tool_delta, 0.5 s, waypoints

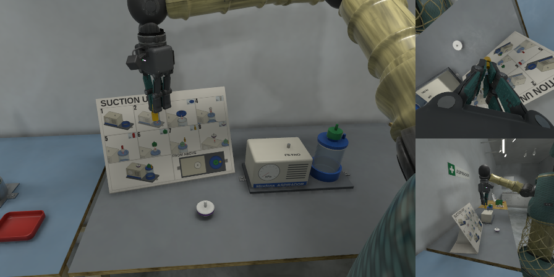R -128 288 628, 0 100 0, -71 0 70, 7. Base. Camera 597, 0 54 84, 100 1 0

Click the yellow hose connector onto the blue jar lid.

R502495515500500500493 B500500500
